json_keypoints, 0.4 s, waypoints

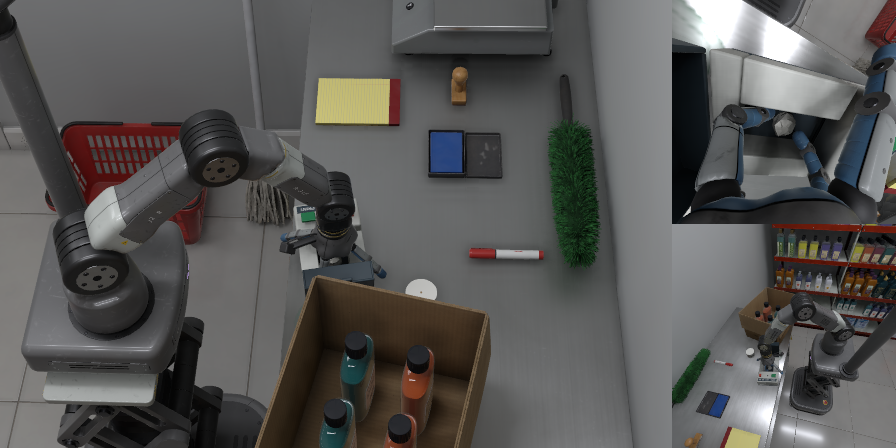R 383 169 28, -6 10 -99, 34 94 8, 32, tips 0 -22 123, 96 0 108, 0 24 123, -96 0 109. Camera 517 -938 1757, -6 56 -82, 100 5 -4
{"arm": {"points": [389.1, 156.8, 147.3, 373.7, 144.7, 26.0, 391.4, 193.9, 30.2], "thumb": [0.0, -22.3, 122.8], "index": [96.3, 0.0, 108.3], "middle": [0.0, 23.6, 123.1], "ring": [-95.8, 0.0, 108.8]}}

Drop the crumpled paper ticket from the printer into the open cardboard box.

{"arm": {"points": [389.2, 155.8, 145.9, 375.7, 150.1, 25.1, 389.1, 187.4, 28.4], "thumb": [0.0, -15.2, 123.4], "index": [96.2, 0.0, 107.7], "middle": [0.0, 16.0, 123.3], "ring": [-96.2, 0.0, 107.7]}}
